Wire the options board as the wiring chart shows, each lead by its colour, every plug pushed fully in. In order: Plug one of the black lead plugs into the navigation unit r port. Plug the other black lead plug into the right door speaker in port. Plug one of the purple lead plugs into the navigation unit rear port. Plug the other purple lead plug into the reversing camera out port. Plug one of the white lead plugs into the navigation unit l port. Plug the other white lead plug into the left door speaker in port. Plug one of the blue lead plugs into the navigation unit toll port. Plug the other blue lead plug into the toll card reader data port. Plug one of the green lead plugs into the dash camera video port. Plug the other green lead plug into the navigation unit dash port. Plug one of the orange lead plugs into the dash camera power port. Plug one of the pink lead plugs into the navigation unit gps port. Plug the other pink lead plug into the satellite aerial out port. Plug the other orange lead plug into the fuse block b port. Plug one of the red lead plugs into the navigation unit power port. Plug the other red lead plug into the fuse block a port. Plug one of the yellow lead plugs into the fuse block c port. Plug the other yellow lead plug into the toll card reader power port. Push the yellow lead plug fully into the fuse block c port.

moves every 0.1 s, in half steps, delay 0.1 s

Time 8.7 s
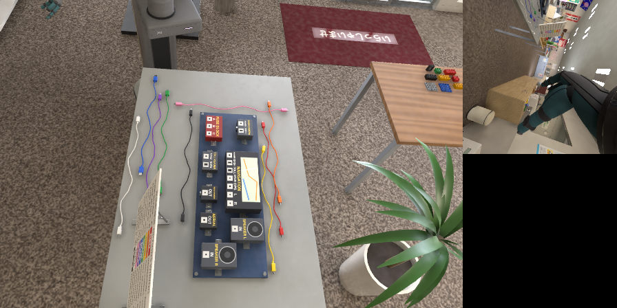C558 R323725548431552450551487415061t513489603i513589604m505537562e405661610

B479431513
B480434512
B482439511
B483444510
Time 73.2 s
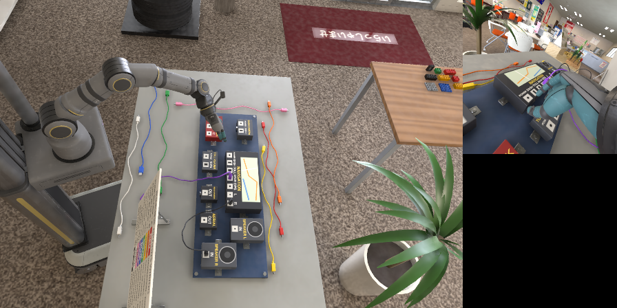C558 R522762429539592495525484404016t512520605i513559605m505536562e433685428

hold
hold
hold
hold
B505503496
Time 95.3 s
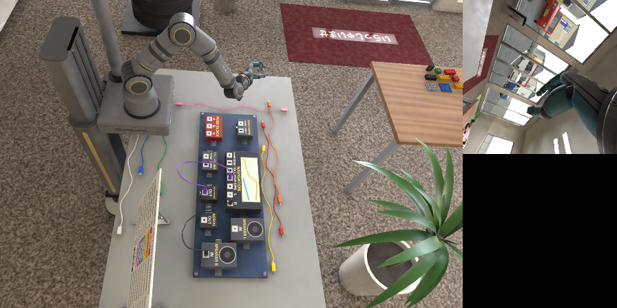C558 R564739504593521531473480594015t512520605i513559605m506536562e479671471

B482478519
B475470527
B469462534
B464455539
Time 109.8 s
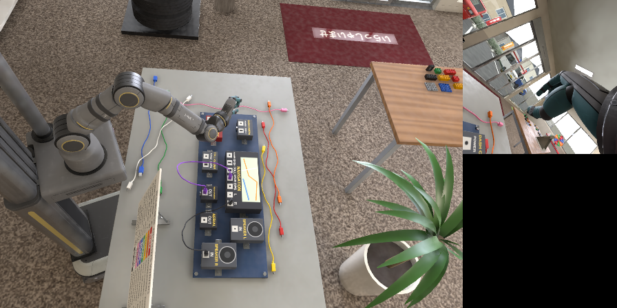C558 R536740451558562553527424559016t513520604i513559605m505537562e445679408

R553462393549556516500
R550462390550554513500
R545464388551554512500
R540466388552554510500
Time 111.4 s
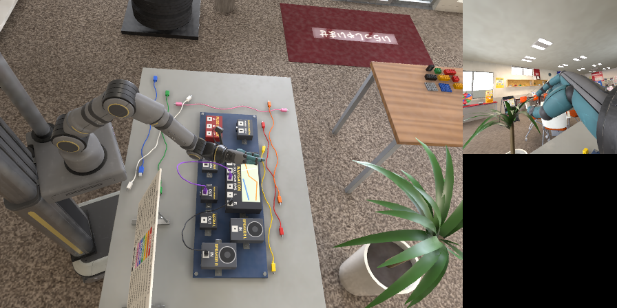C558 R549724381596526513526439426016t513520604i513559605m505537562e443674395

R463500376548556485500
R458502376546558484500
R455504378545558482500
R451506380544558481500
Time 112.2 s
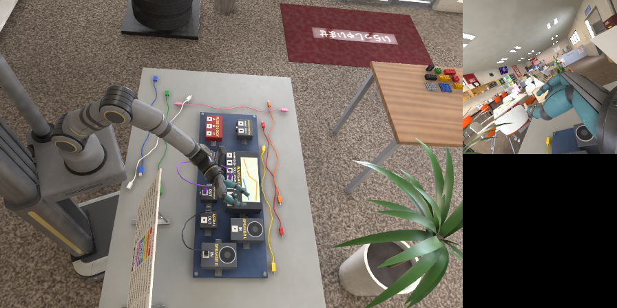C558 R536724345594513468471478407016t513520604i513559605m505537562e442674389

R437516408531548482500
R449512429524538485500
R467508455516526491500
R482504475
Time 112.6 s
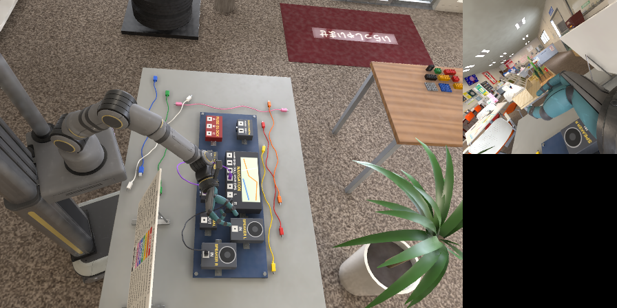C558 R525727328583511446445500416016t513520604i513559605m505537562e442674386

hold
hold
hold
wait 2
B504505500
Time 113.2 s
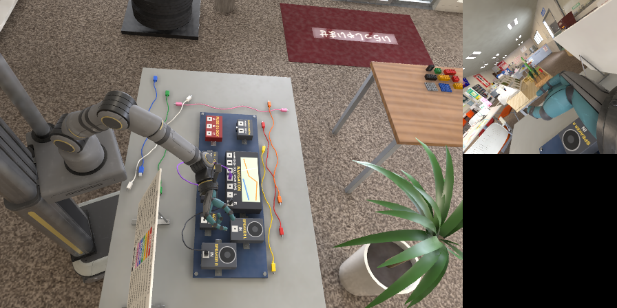C558 R524727326581512442442503419016t513520604i513559605m505537562e442674385

B511515500
B520526500
B527536500
B534544499
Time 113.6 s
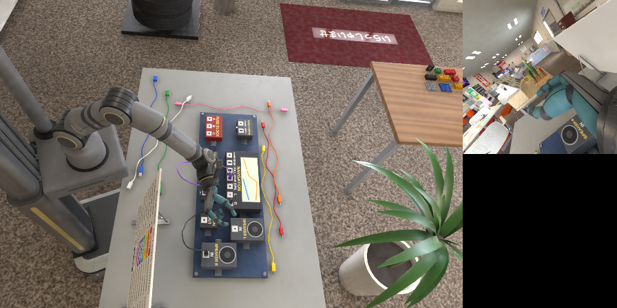C558 R525727330581512442442503419016t513520604i513559605m505537562e443674391

B538550499
B540553499
B541554499
B540552499
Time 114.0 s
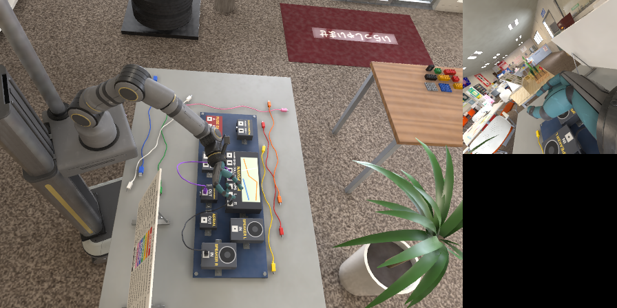C558 R531727355581512442441503419016t513520604i513559605m505537562e449674414

B536548500
B530541500
B524532500
B516521499
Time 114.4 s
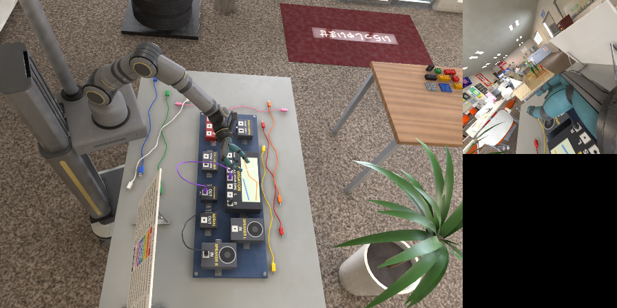C558 R536727379581512442441503419016t513520604i513559605m505537562e455674438

B508510500
hold
hold
hold
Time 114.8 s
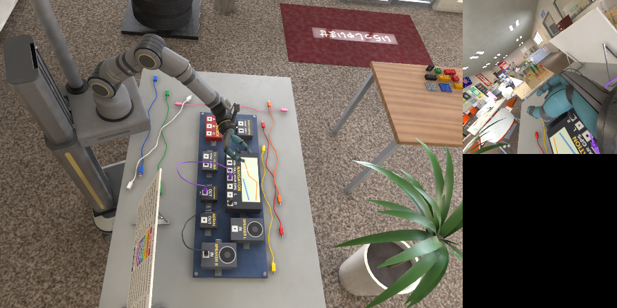C558 R538727386581512442441503419016t513520604i513559605m505537562e456674445

hold
R468504506507508501500
R434508509515514500500
R395516514524524500500
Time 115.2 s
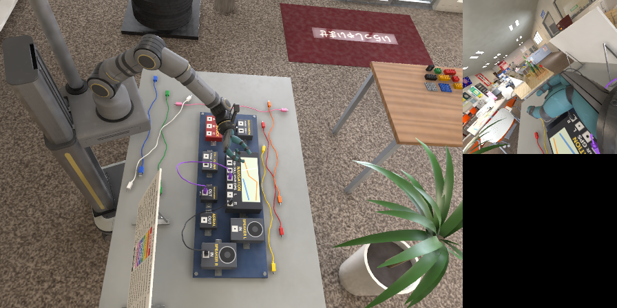C558 R538727386580512442441503419016t513520604i513559605m505537562e456674445

R372524517529530500500
R359532518531536501500
R355540518530538504500
R353546519530540504500
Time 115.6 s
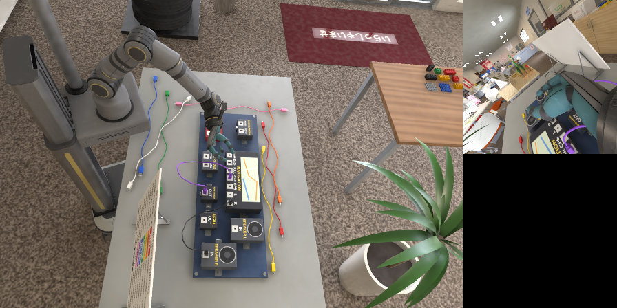C558 R521731388572520434431513429016t513520604i513559605m505537562e449667446

R354550521528542505500
R356554520527544506500
R358558519526546508500
R361564518525548511500
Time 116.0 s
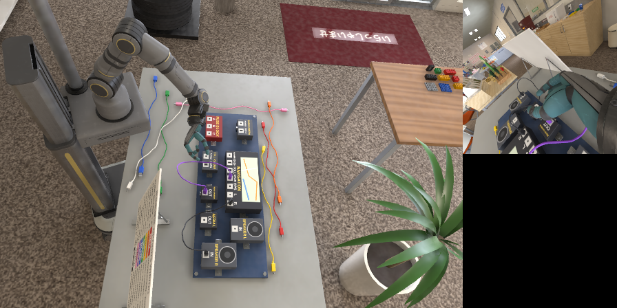C558 R498738390558532425418521446016t513520604i513559605m505537562e441662447

R364568519525552511500
R366572518524554514500
R368576519521556517500
R370580518520558520500
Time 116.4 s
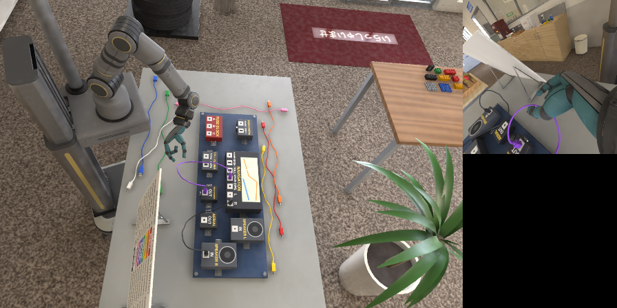C558 R477748393536544418407522471016t513520604i513559605m505537562e440661447

R374582516519562522500
R378586515519566522500e551544453
R381588513517568523500
R387590513516570521500
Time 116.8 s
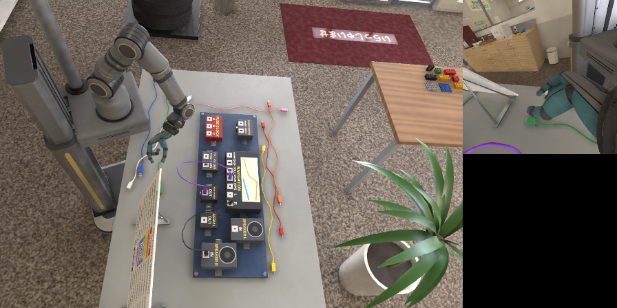C558 R457761395506554416401514502016t513520604i513559605m505537562e445665443

R400592511513566518500
R425590509508552514500
R452584506506534508500
R476560504502518505500
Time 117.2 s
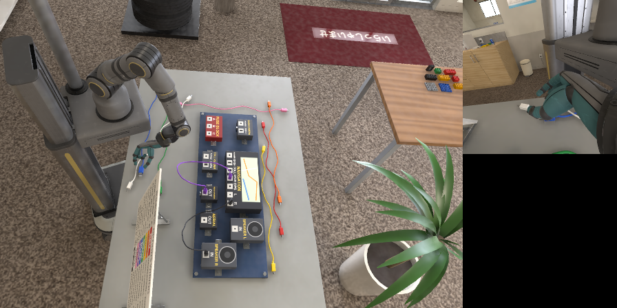C558 R440774397473558423407503535016t513520604i513559605m505537562e454675434

hold
R496514502
hold
hold
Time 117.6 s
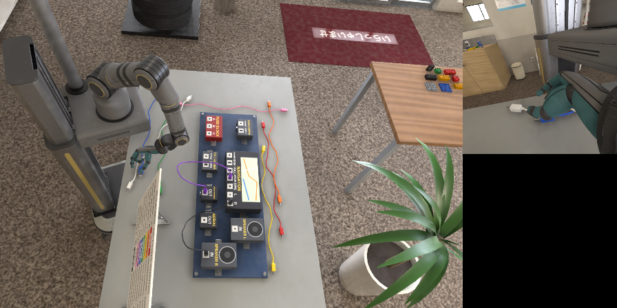C558 R437782398465558426410500543016t513520604i513559605m505537562e458682430

hold
hold
R490510478502492499500
R478522455504482498500
R469536435504476498500
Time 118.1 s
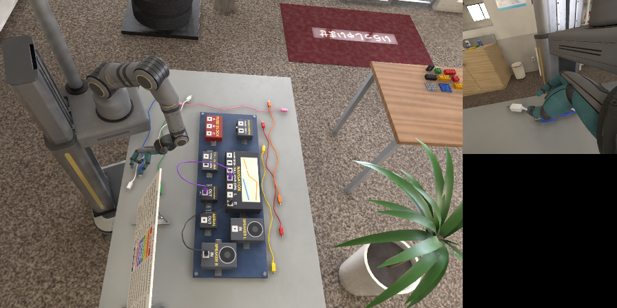C558 R437783397466559426409500541016t513520604i513559605m505537562e458682430

R467544431504474498500
R472544442502480499500
R480542459
R489530474
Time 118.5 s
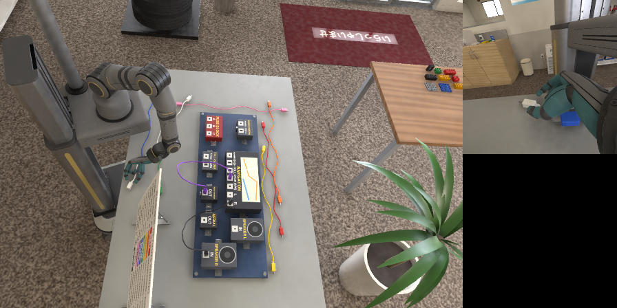C558 R432788388475560424405500531016t513520604i513559605m505537562e459686427

R494518487500496500500
hold
Rt500502500i500498500
Rt500504500i500496500
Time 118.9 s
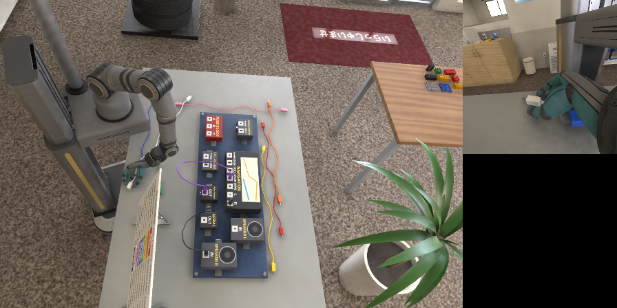C558 R431792385477560423404500528016t513520604i513559605m505537562e461689426

hold
Rt500504500i500496500
Rt499503500i500496500
Rt499503500i500496500
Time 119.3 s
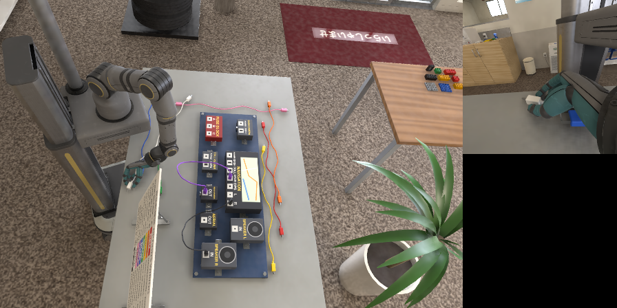C558 R431792385477560423404500528010t513523604i513556605m505537562e461689426

Rt499503500i500496500
Rt499503500i500496500
Rt500504500i501496500
Rt500502500i500501500
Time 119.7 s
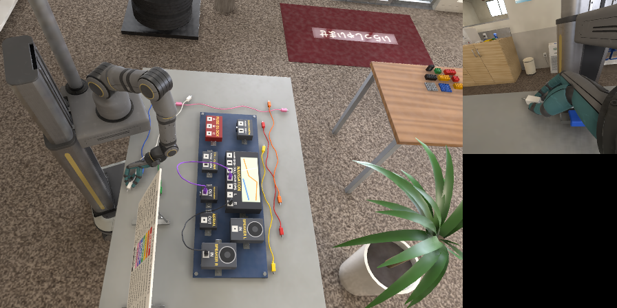C558 R431792385477560423404500528005t513526604i513551605m505537562e461689426

Rt500509497i501491497m500500499
Rt501516494i503483493m500500497
Rt500510497i502488496
Rm500500497
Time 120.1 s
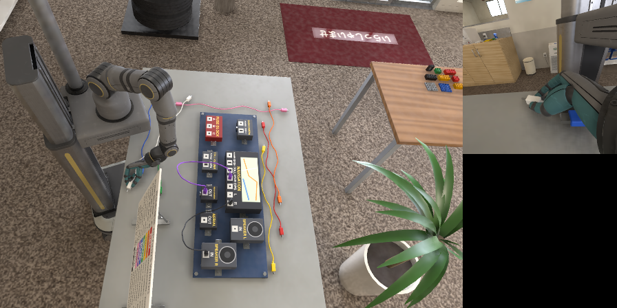C558 R431792385477560423404500528002t513529604i514550605m505537560e461689426

Rm500500497
Rt501510497
Rm500500497
hold
hold
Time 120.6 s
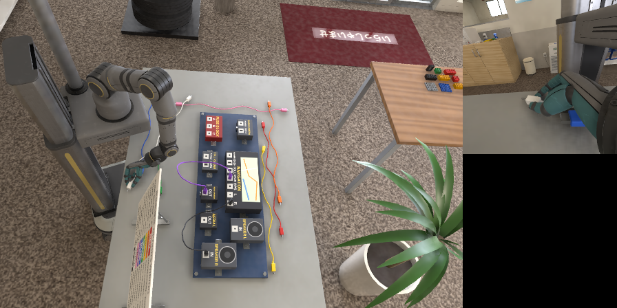C558 R431792385477560423404500528003t513528604i513550605m505537556e461689426

R500472500m500500498
R503444501
R511414504499496498500
R523400512500490496500m500501498
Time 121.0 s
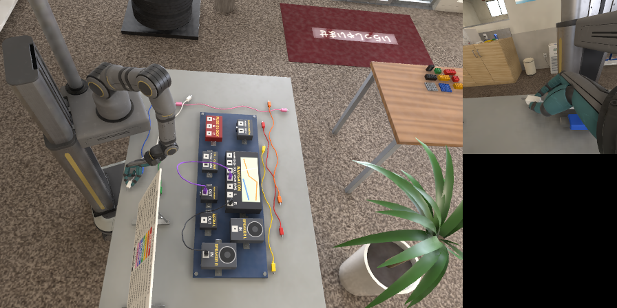C558 R431789385477560423404500528003t513528604i513550605m505537554e460687426

R549394522499476492500t501513495i502487495
R574394533497464488500t502515494i503484494
R595398541497454484500t502518493i504482492
R607402544496450482500t502520492i504480491
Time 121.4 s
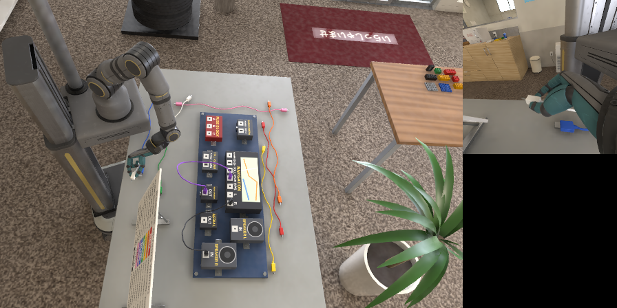C558 R439772388490561421401505516003t513529604i515550605m505538552e451673434

R615406543499448478500t502522490i499477488
R619408541499448478500t507522490i497477488
R622410538502450479500i503477488
R625412534503450481500t509523490
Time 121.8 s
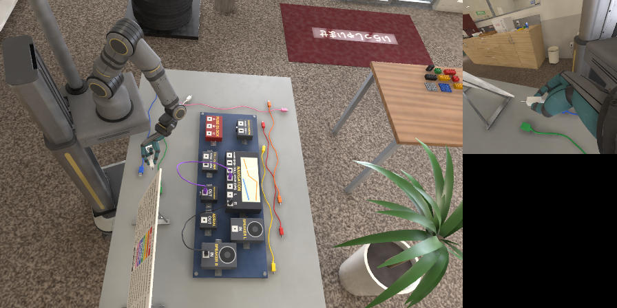C558 R454760393514560421401514494002t509529603i514549605m505538552e439662444

R627414531505450487500
R630416528506450493500t505521491i504480491
R633420524507448501500t503524489i505478489
R637424518507444510500t501521491i504480491
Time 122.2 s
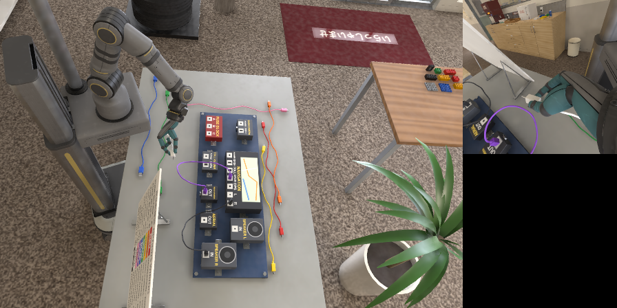C558 R476746399540560431408522467002t516529604i513549605m505538552e430657449

R636432512507440521500t501524489i505478489
R635440504507438530500
R626452497504438540500
R615466488502440545500
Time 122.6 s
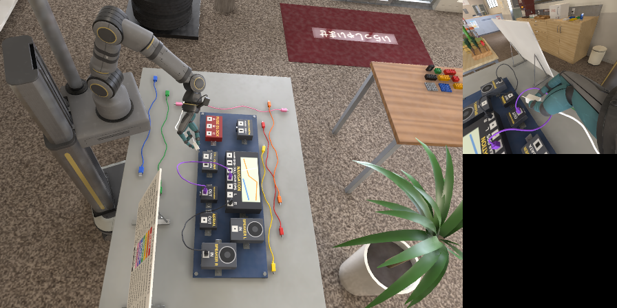C558 R496736401552568447420515441002t516529604i513549605m505538552e429657450

R599478482500442550500
R589490478499444553500
R578498474498446555500e547524473
R570506471498446555500t500523490i505477489
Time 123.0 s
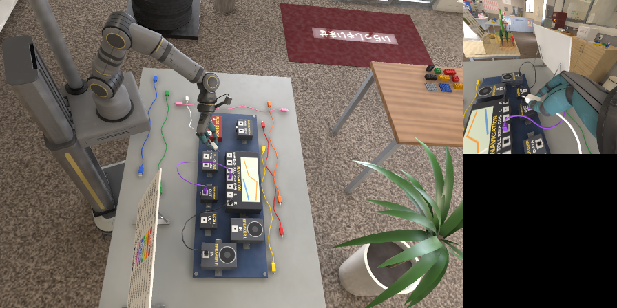C558 R510733400547579461437500423002t516529604i513549605m505538552e435659448

R562512468498448555500
R557516466496448556500
R550522465497448558500
R547526464497450558500
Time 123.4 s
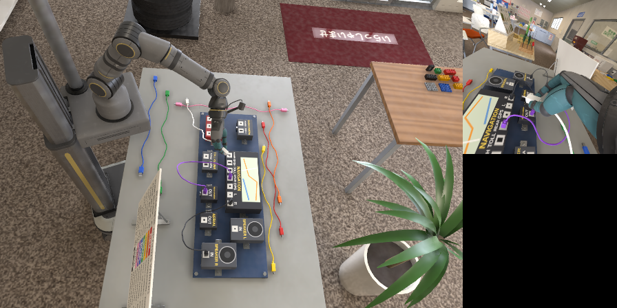C558 R520735395529592472466483408002t515529604i513549605m505538552e442663444

R543530464497450558500
R538532463495450559500t499520491i504480490
R536534462495450559500t500522490i505478489
R531538462495450559500t500520491i504479490
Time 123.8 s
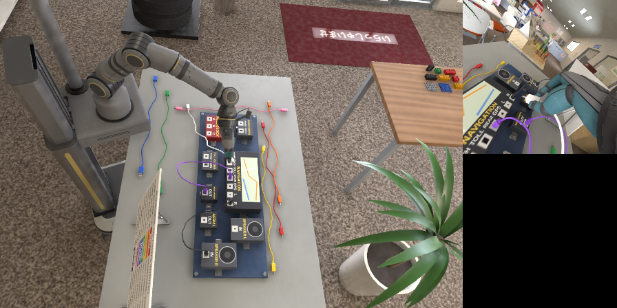C558 R526739389507597475497476403002t515529604i513549605m505538552e449669439

R529542461495450559500t499513496i502487495
R525544458498452560500t499509497i502490497
R521548458498452560500
R518552457498452560500
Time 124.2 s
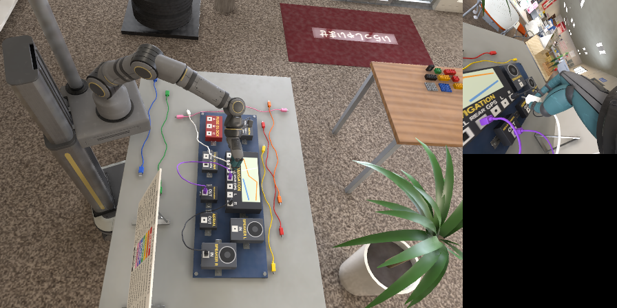C558 R529745383483595473528478407003t514528604i513549605m505538552e455676435

R515558454496452561500t499510497
R510564454498454560500
R508574459497458554500
R505582467499466542500
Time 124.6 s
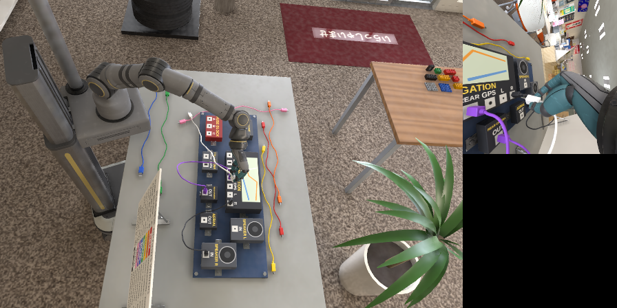C558 R531754376462586465555491417004t513528604i514549605m505538552e461685431

R501582478499478527500
R501574487
R500552496499494507500
R500530500
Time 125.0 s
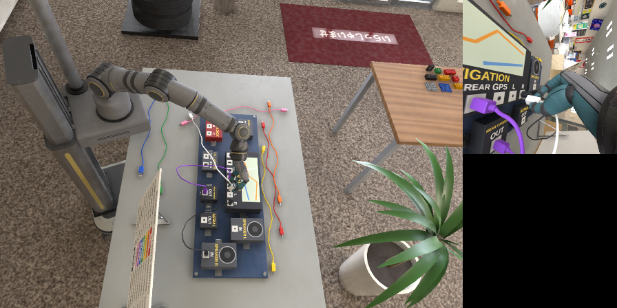C558 R531765373454579460565499424004t513528604i514549605m505538552e464694429

hold
R500504500
hold
hold
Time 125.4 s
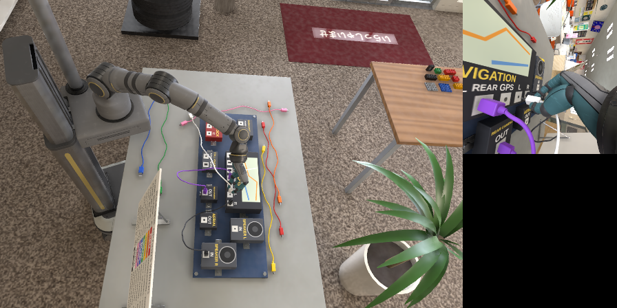C558 R531768373453578459566500425004t513528604i514549605m505538552e465696428

hold
hold
Rt501511497i501490496
hold
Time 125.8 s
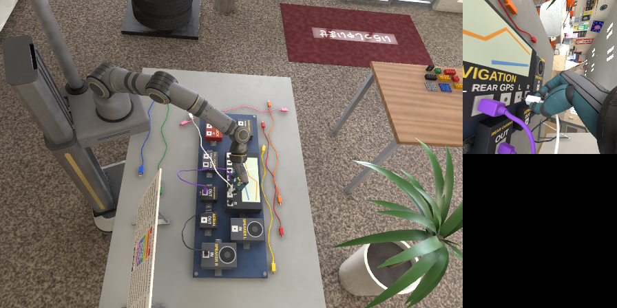C558 R531768373453579459566500425004t513528604i514549605m505538552e465696428

hold
hold
hold
hold
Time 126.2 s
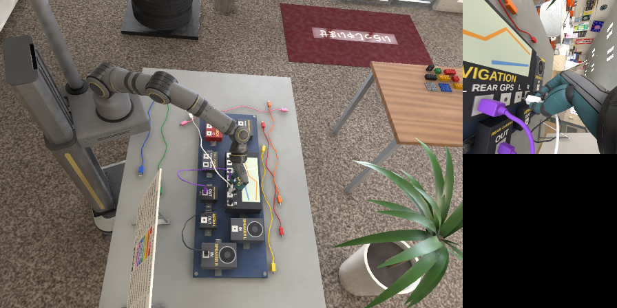C558 R531768373453579459566500425004t513528604i513549605m505538552e465696428

R500502500495500498500
R502506499490500498500
R500508500488500499500
R501508502
R501508502
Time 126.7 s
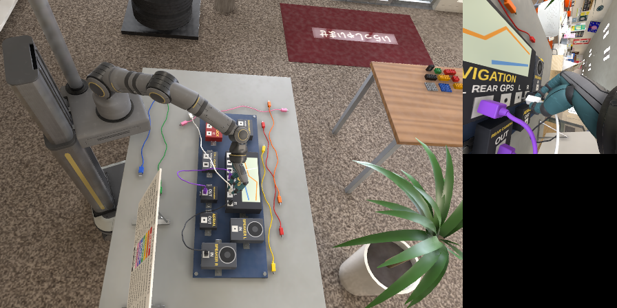C558 R531769372454578457566497425004t513528604i513549605m505538552e466696429

R500508500
R500508500
R500508500
R500506500
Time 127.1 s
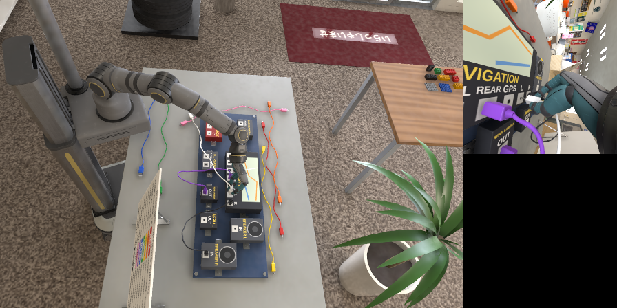C558 R531770372454577455566495425004t513528604i513549605m505538552e467697430

hold
Rt502511496
hold
hold
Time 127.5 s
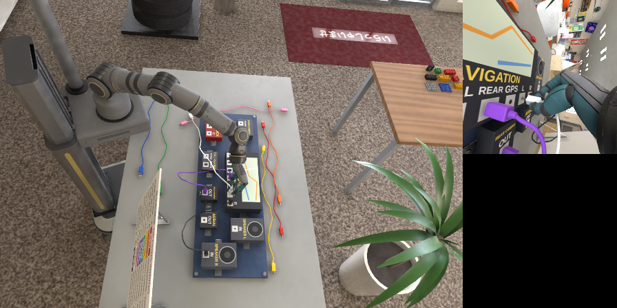C558 R531771372454577455566495425004t513528604i513549605m505538552e467698430

hold
hold
R500506500t502514495i502488495
R501512502i502487495
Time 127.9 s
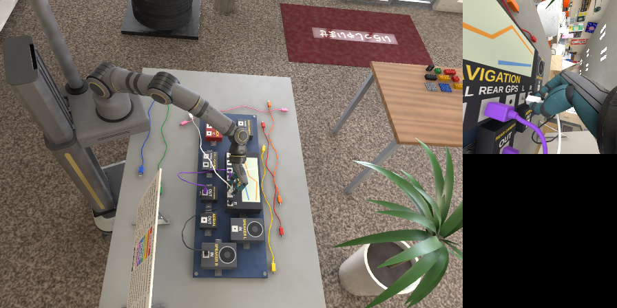C558 R531771372454577455566495425003t513528604i513549605m505538552e467698430

R499516503
R497520503t503517494i503484494
R495522504t504521492i504481492
R495524504t504523490i504478489
